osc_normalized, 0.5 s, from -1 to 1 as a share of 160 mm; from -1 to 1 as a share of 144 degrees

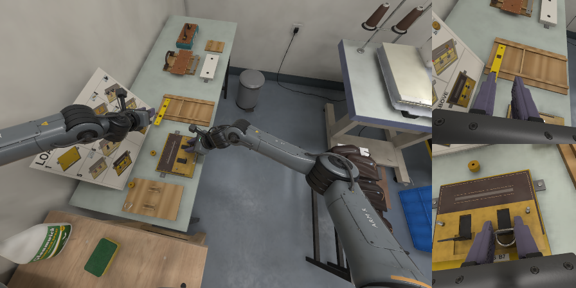R 512 136 860, 10 70 -71, 99 -14 0, 32. L 601 293 1002, 74 -5 -67, -7 -100 0, 27. Base. Camera 220 2 1550, 41 2 -91, 4 -100 0

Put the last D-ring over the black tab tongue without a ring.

[-0.004, -0.013, 0.035, 0.000, 0.000, 0.000, 0.00, -0.009, -0.004, 0.034, 0.000, 0.000, 0.000, 0.43, 0.000, 0.000, 0.000]
